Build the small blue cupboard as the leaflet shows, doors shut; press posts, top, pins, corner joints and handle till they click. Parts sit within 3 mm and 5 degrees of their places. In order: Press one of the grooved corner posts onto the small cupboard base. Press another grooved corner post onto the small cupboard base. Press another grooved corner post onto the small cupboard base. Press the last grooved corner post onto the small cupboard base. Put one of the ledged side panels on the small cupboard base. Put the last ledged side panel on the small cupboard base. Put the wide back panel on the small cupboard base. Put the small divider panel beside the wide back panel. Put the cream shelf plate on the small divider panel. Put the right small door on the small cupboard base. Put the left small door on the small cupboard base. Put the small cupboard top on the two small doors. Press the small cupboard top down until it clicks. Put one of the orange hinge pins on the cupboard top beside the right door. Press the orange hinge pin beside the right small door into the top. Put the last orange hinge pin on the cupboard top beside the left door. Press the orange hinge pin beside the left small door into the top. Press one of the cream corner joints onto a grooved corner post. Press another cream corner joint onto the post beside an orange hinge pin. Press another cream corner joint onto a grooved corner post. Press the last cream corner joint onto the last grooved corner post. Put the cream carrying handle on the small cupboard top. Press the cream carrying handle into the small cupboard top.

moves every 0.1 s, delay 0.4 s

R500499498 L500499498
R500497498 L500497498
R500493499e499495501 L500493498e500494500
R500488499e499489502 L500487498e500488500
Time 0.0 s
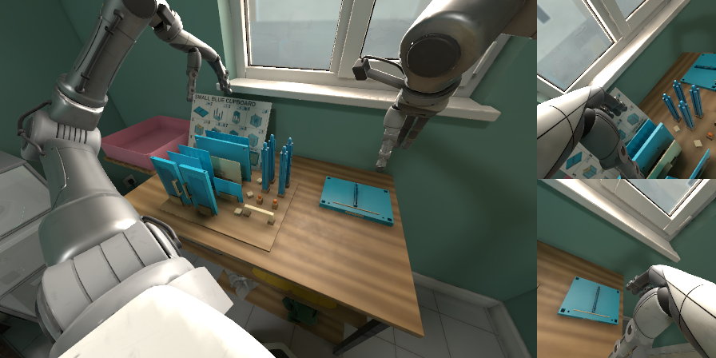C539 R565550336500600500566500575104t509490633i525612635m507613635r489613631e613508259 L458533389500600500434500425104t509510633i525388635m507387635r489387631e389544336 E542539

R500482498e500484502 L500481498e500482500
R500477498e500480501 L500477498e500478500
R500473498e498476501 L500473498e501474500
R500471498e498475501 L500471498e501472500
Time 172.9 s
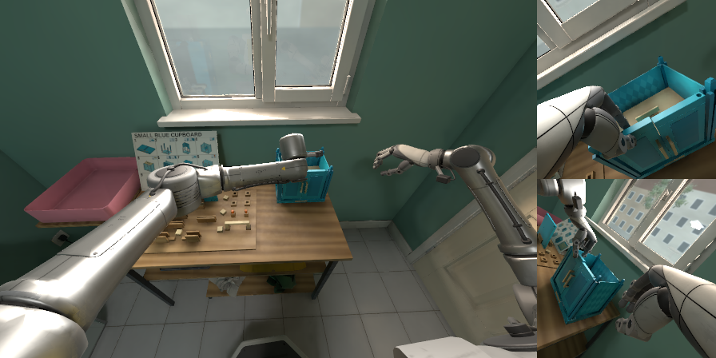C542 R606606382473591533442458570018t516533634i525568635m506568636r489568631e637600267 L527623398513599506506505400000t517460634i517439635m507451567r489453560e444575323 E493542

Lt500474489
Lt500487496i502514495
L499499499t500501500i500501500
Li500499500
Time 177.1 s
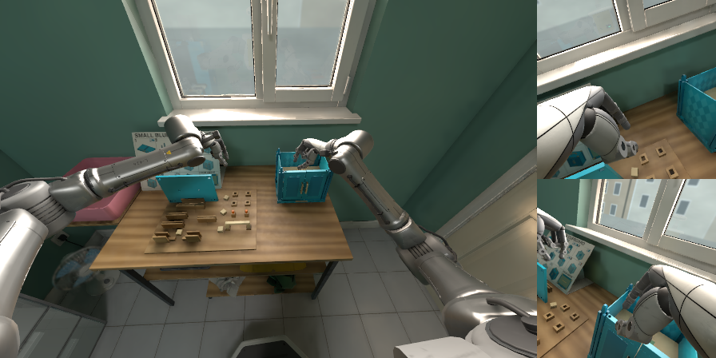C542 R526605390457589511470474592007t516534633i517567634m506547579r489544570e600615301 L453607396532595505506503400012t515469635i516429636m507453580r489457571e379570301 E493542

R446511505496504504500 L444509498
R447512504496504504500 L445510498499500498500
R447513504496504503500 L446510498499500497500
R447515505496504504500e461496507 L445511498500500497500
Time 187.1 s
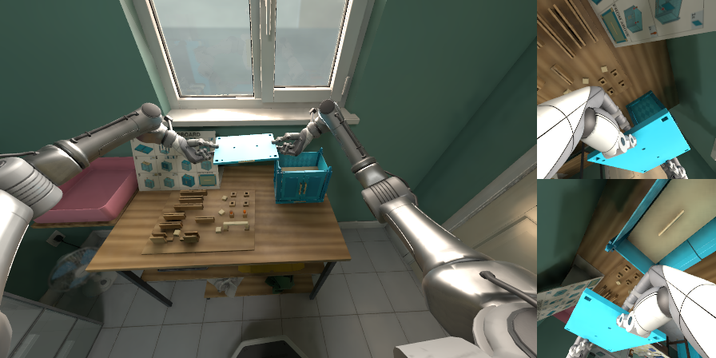C542 R507596408401501489501600500000t517539634i518559636m507548568r488547560e583590329 L448597400599499514499400500000t517460634i518440636m507451568r489453560e383558305 E493542

Rt501525490 B509445484
Rt501525490 Li505526488 B507454487
Rt501525490 L498498497 B505468490
Rt501525490 B503483494
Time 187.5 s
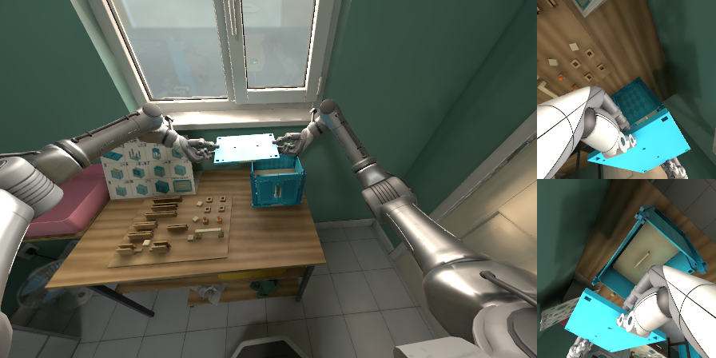C542 R506597408401500489500600500000t517539634i518559636m507548568r488547560e580590328 L448596400599500514500400500000t517460634i518440636m507451568r489453560e381558304 E493542

Rt501525490
Rt501525490
Rt501525490
R503499499500501500500t501525490
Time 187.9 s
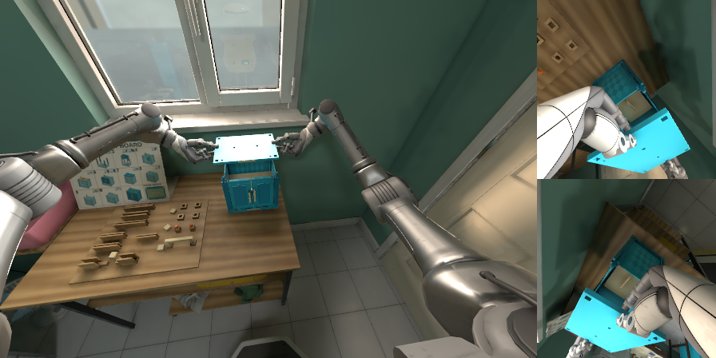C542 R506597408401499489499600500000t517539634i518559636m507548568r488547560e579590327 L447596400599501514500400500000t517460634i517440636m507452568r489453560e379558303 E493542

Rt501525490
Rt501525490i505472487
Rt501525490
Rt501525490
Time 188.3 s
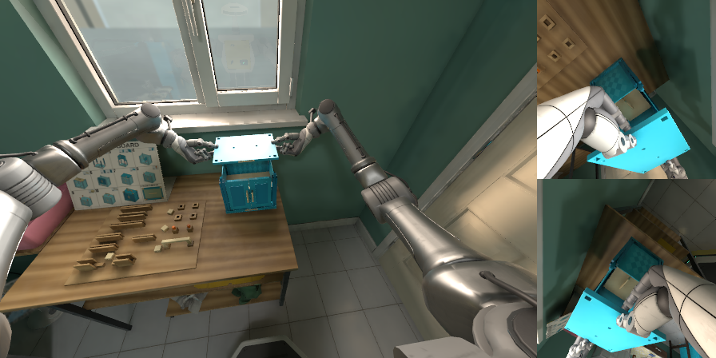C542 R506596408401500489500600500000t517539634i518559636m507548568r488547560e582590328 L448597400599500514500400500000t517460634i517440636m507452567r489453560e382558304 E493542

Rt501525490
Rt501525490
R501501498t501525490 L501501498
R500507498t501525490 L501507498
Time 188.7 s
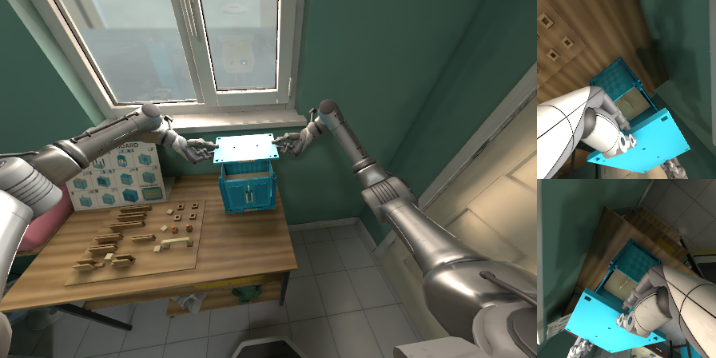C542 R506596408401500489500600500000t517539634i518559636m507548568r488547560e580590328 L448597400599500514500400500000t517460634i517440636m507452567r489453560e381558304 E493542

R500515498499500500500t501525490 L500514498499500500500
R499522499498500500500t501525490 L499521498498500500500
R499525499498500500500t501525490 L499524498497499500500
R500526498498501500500t501525490 L500525498
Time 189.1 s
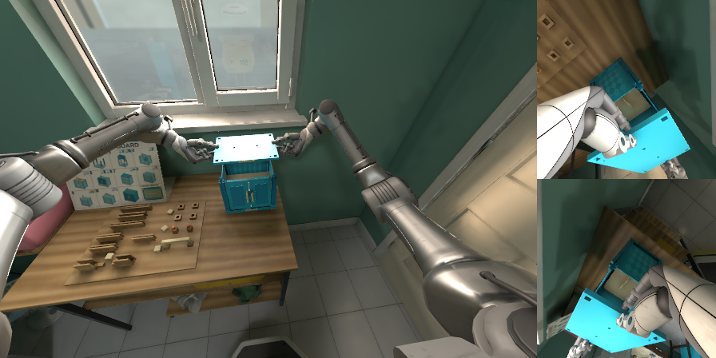C542 R506597408401500489500600500000t517539634i518559636m507548568r488547560e581590328 L448597400599500514500400500000t517460634i517440636m507452567r489453560e381558304 E493542

R500523498498501500500t501525490 L500522498499499500500
R500518498t501525490 L500518497499500500500
R500513498t501525490 L500513498
R500510498t501525490 L500510498
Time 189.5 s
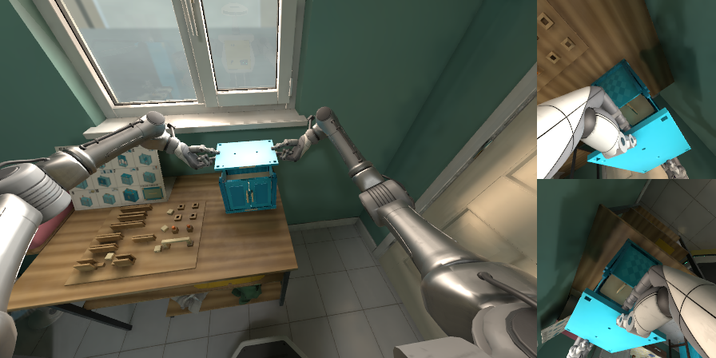C542 R506605408401500489500600498000t517539634i518559636m507548568r488547560e579593327 L447605400599500514500400503000t517460634i517440636m507452567r489453560e383562305 E493542

R501508498t501525490 L500508498
R501507498t501525490 L500507499
R501506499t501525490 L501506499
Rt501525490
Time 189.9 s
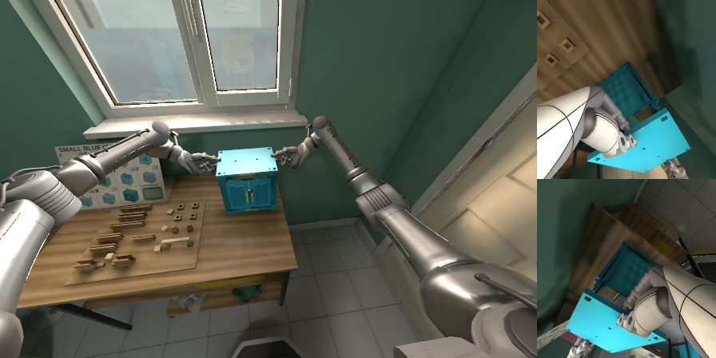C542 R506613408401500489500600496000t517539634i518559636m507548568r488547560e578595326 L447613399599500514500400504000t517460634i517440636m507452567r489453560e385567305 E493542

R500500499t501525490 L500500498
Rt501525490
Rt501525490
Rt501525490
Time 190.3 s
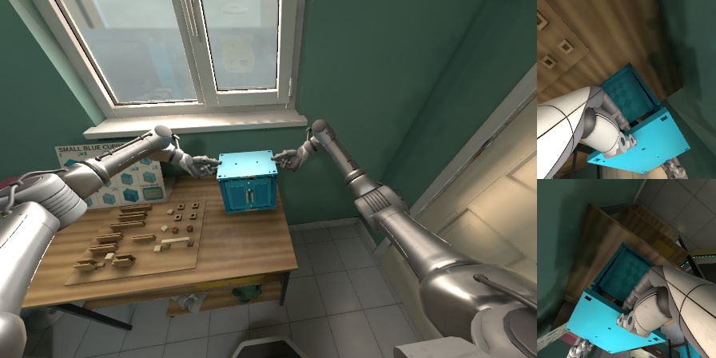C542 R506617408401500489500600496000t517539634i518559636m507548568r488547560e577596326 L447617400599500514500400504000t517460634i517440636m507452567r489453560e386569305 E493542

Rt501525490
Rt501525490
Rt501525490 L499499498
Rt501525490
Rt501525490
Rt501525490
R501498498500500500500t501522491i505475488 Lt504478492i505524489
R503498498t500510497i502488496 L498498498t502490497i502511496
R505498499t500499500i501500500 L495498498t500500499i500499500
R509498500i500501500 L491498497t500500499
R513498500 L487498496t500501500
R514499500t500499500i500500499 L487499496i500501499
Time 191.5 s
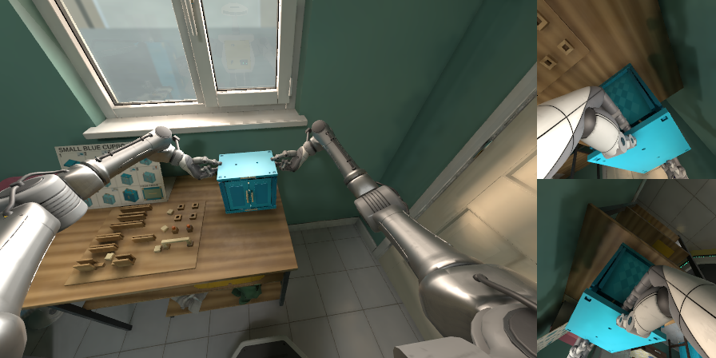C542 R506617408401500489501600496000t517539634i517559636m507548568r488547560e577596326 L447617399599501514500400504000t517461634i517440636m507452567r489453560e385569305 E493542

R512500500t500498500i500501499 L489499497t500502500i500499499
R508499500t499495500i499506500m500500502r500499502 L493499497t499505500i499494500m500500502r500501502
R504499499t499495500i499507500r501498506 Li499493500m500501505r500503506
Rt500497500m500499507r501497507 Lt499502500i499496500m500503506r500503507
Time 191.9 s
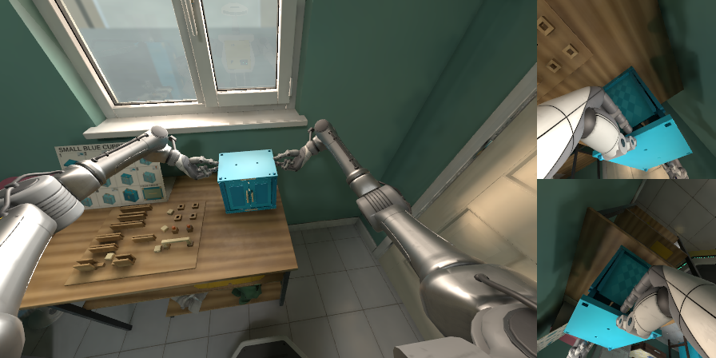C542 R509617408401500489501600496001t516538634i517561636m507548568r488547560e578596326 L443617399599501514500400504001t517462634i517438636m507452567r489453560e384569304 E493542

Rt500501500m500499504r500498507 L501499499m500501507r500502507
Rt500501500r500499505 Lr500501505
Rm500499504 Lm500499505
Lm500500502r500500502
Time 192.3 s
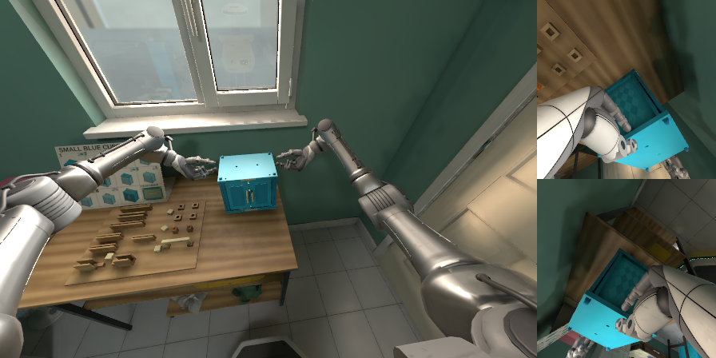C542 R512617409401500489500600496008t516533634i517567636m507548570r489545564e579595326 L440617398599500514500400504008t516467634i517433635m507452571r489455564e383569304 E493542

Rm500499504r500500501 Lm500500502
R500499498m500500502 Lm500500502
Ri500499500m500501502
hold
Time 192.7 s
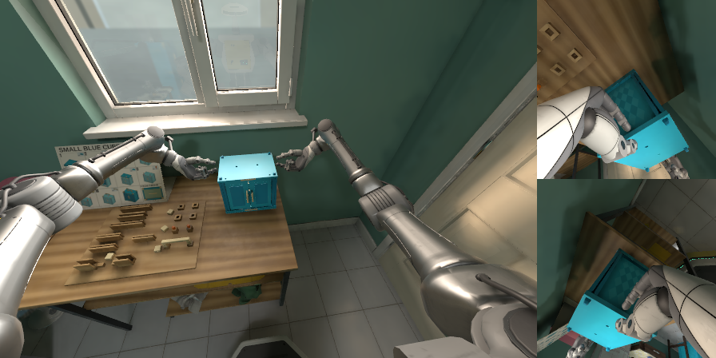C542 R512617409401500489500600496007t516533634i517568636m507546576r489543571e579595326 L440617399599500514500400504007t516466634i516432635m507453578r489457570e384569304 E493542

R500499498
hold
R501499497 L501497498t500499500i500502500e505497505
R504497492500503500500 L501491499502502502500t501496500i501505500
R510495485501506500500 L502483499505505503500
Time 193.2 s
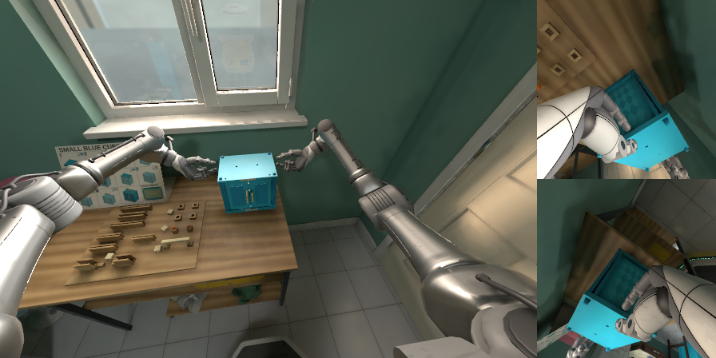C542 R512618409401500489501600496007t516533634i517568636m507547580r489543571e580595326 L441617399599500514500400504007t516466634i516432635m507453580r489457571e384569304 E493542

R518493474501511499500 L504473500508509505500t501497500i501505500
R524491465501514499500 L505467500511512507500t500497500i500505500
R527490459501517500500 L507469501512513509500t500497500i500505500
R527489457501517500500 L508477501512513509500t500497500i500505500
R526489457501517500500 L510487501512513508500t501497501i501504500
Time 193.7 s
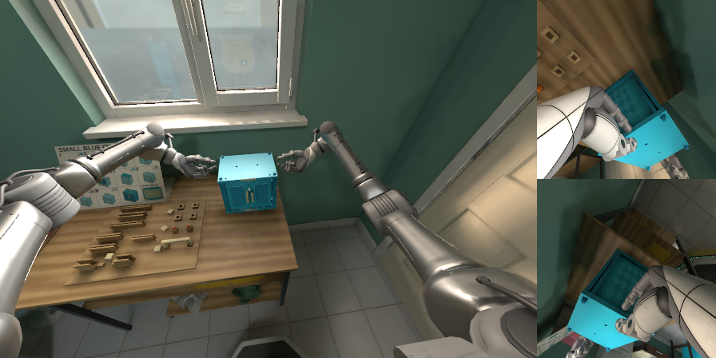C542 R513617406400501493501600496007t516533634i517568636m507547580r489543571e584599322 L441615399599502511502400501002t516463634i517436635m507453580r489457571e384567304 E493542

R526489458501517500500 L510494502513513508500t500497501
R525489460501517500500 L511498502513514508500t500496500
R522490464501515500500 L512498501513514508500t501493498i501507498
R516493473501511500500 L512498501512513509500t502480492i503521491m500500497r500500498
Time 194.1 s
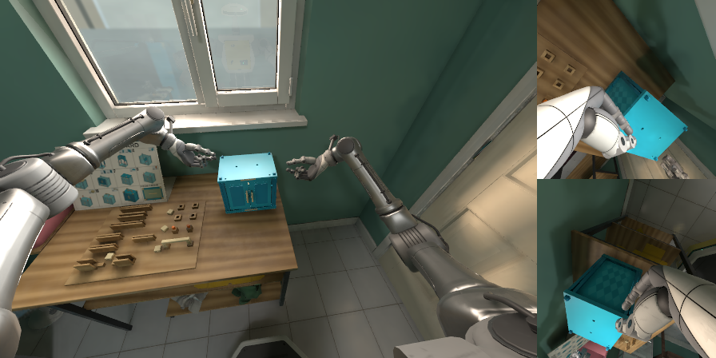C542 R523613392401503517502600497007t516533634i517568636m507547580r489543571e601613303 L443604399599513495512402484000t517460634i518442636m507453580r489457571e385560308 E493542

R510496483501506500500 L512499501512513509500t502480492m500500496r500500497
R504498493500503500500 L511499501512513508500t501490496i501511496r500500497e512492507
R501499498 L511499501513513508500t500498499i499503499m500500497r500500497e509493505
L511498501513513508500m500500497r500500497
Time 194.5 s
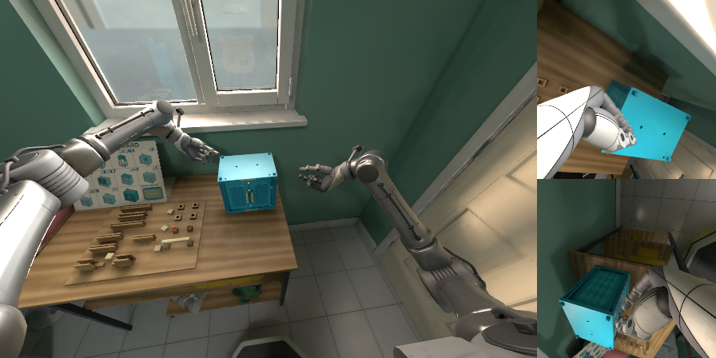C542 R534609378408504540503600498007t516533634i517568636m507547580r489543571e612620285 L447603400594526479518408464000t517457635i518444636m507453580r489457571e390558311 E493542

L512497500513513508500m500500497r500500497
L513497499512513509500t501497498i501503499m500499498r500499498
L513498499512513509500
L512499500513513508500r500499500
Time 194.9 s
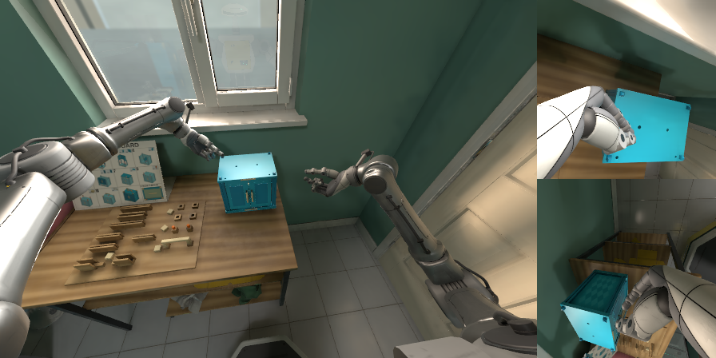C542 R537608374411504546503600498007t516533634i517568636m507547580r489543571e614621280 L451603400585542468520419445000t517457634i518445636m507453576r489457568e393555313 E493542

L512498500513513508500m500500501
L512498499512513508500
L512498499512514508500
L512499499513514508500t501496499i500500499
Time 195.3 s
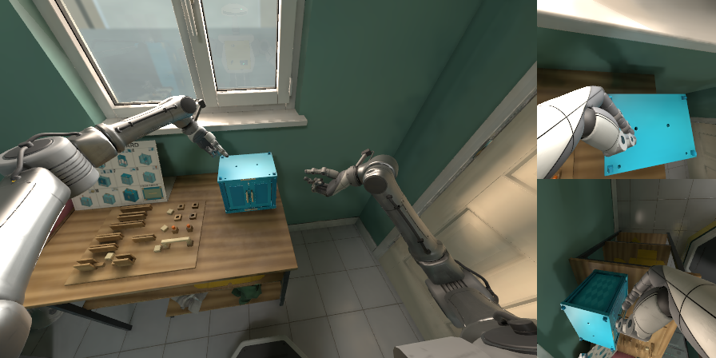C542 R537608374411504545503600498007t516533634i517568636m507547580r489543571e614621280 L456603401572558462517432429000t517459634i519446635m507452573r489456565e396553315 E493542

L512499499513513508500
L513499498513513508500
L512499498512513508500
L512498498512513508500e505495502
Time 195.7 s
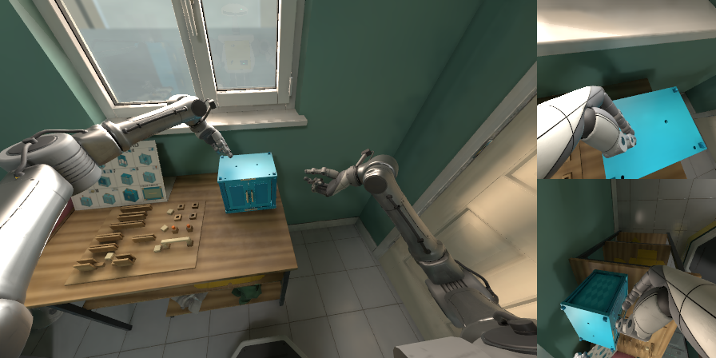C542 R537608374411504545503600498007t516533634i517568636m507547580r489543571e614621280 L460604401556573461509447415000t517459634i519447635m507452574r489455565e398552316 E493542

L512499498512513508500
L512499498513513508500i500499500
L512501498513514508500
L511499498513514508500t501496498
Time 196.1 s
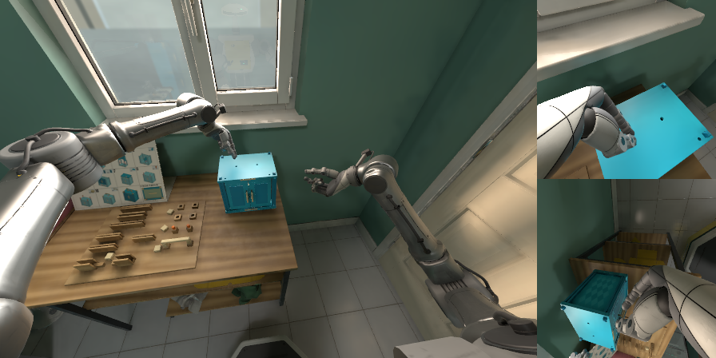C542 R537608374411504545503600498007t516533634i517568636m507547580r489543571e614621280 L465604401540585466497464407000t517460634i519447635m507452574r489455565e398551316 E493542

L512499498512513508500
L511500498512513508500
L512500498512513508500t501496499
L511501497512513508500i500498500
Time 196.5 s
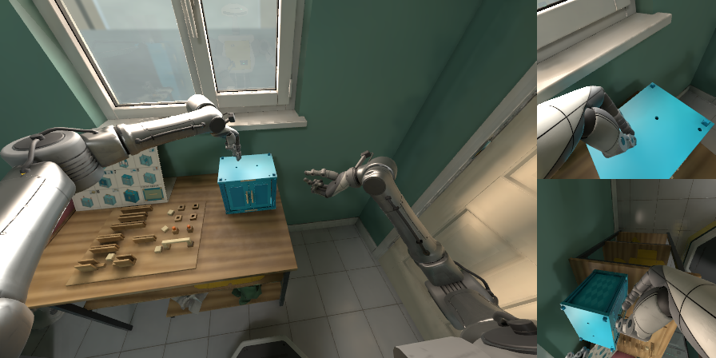C542 R536609374411503545503600498007t516533634i517568636m507547580r489543571e613621279 L469606402523594475482479404000t517460634i519447635m507452574r489455565e399551317 E493542

L510506497511511507500t501496499i500498500
L505517498507508504500i500498500
L502527498503504502500i500498500e503516500
L500526498t501497499i500498500e503515500
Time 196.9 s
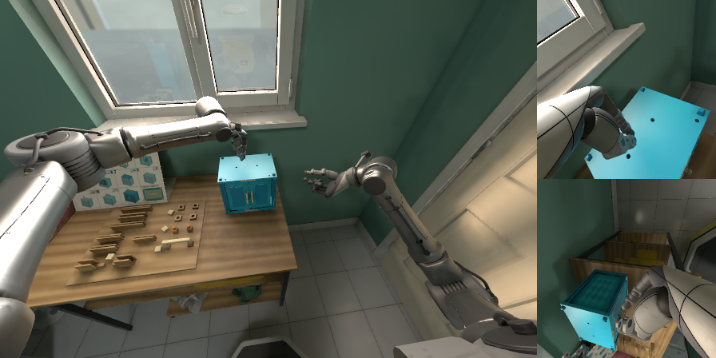C542 R536609374411503545503600498007t516533634i517568636m507547580r489543571e613621279 L473606402508599489465492406000t517460633i519448635m507452574r489455565e400551317 E493542

L500520499i500498500e504511501
L499515499i500498500
L498514498t503487495i502507496r500500501
L499509499t506473488i505522487r499500500
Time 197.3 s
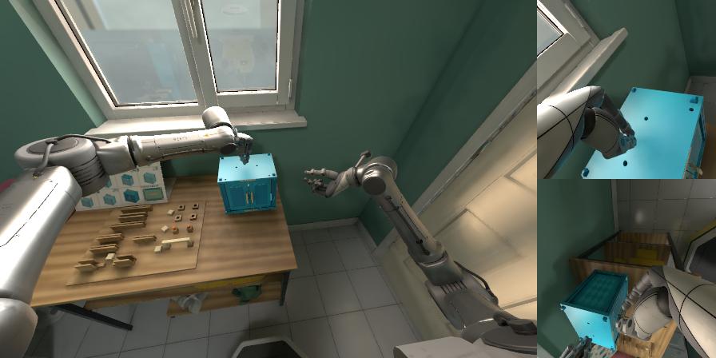C542 R536609374411504545503600498007t516533634i517568636m507547580r489543571e613621280 L476612402500600499455499411000t517460634i519447635m507452574r489455565e401554318 E493542

L499501500t508462479i507534476m500500498r500499498
L499490500m500500497r500499497
L497480499t508461480i508533478m500500497r500499497
L498476498m500500497r500499498
